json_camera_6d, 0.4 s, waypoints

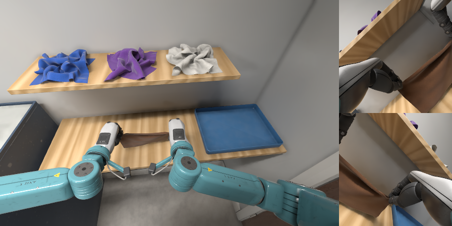R 17 68 584, -1 13 99, -2 -99 13, 0, tips 14 39 125, 21 48 125, 5 48 125. L -187 78 574, -1 12 99, 2 99 -12, 0, tips 17 -41 125, 21 -49 125, 7 -43 124. Base. Camera 612, 0 -67 -74
{"right": {"position": [0.017, 0.068, 0.584], "rotation": [-1.000, 0.017, -0.017, -0.019, -0.991, 0.129], "gripper": 0.000, "thumb": [0.014, 0.039, 0.125], "index": [0.021, 0.048, 0.125], "middle": [0.005, 0.048, 0.125]}, "left": {"position": [-0.187, 0.078, 0.574], "rotation": [1.000, -0.017, 0.015, 0.019, 0.992, -0.125], "gripper": 0.000, "thumb": [0.017, -0.041, 0.125], "index": [0.021, -0.049, 0.125], "middle": [0.007, -0.043, 0.124]}, "base": [0.000, 0.000, 0.000]}

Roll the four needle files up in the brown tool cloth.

{"right": {"position": [0.017, 0.053, 0.579], "rotation": [-1.000, 0.017, -0.016, -0.019, -0.992, 0.128], "gripper": 0.000, "thumb": [0.019, 0.068, 0.112], "index": [0.018, 0.029, 0.115], "middle": [0.005, 0.041, 0.120]}, "left": {"position": [-0.187, 0.063, 0.569], "rotation": [1.000, -0.017, 0.015, 0.019, 0.992, -0.124], "gripper": 0.000, "thumb": [0.019, -0.069, 0.112], "index": [0.018, -0.030, 0.115], "middle": [0.005, -0.038, 0.120]}, "base": [0.000, 0.000, 0.000]}
